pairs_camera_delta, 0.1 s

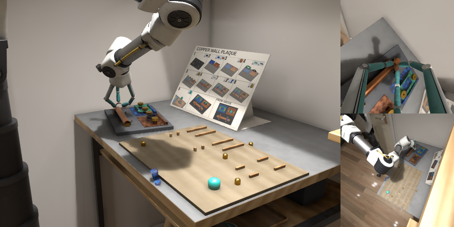R -207 -43 1310, -16 56 82, 73 -49 48, 21, tips 0 -20 200, 11 6 198, -16 10 200. Base. Camera 406, -1 -96 -29

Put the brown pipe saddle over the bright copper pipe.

position x=+0 y=+0 z=+0 rotation rx=+0.0 ry=-0.6 rz=+0.1 grip=-15 thumb thumb_x=+0 thumb_y=+5 thumb_z=-1 index index_x=+0 index_y=+0 index_z=+0 middle middle_x=+5 middle_y=-6 middle_z=-2 | base forward=+0 left=+0 turn_left=+0.0
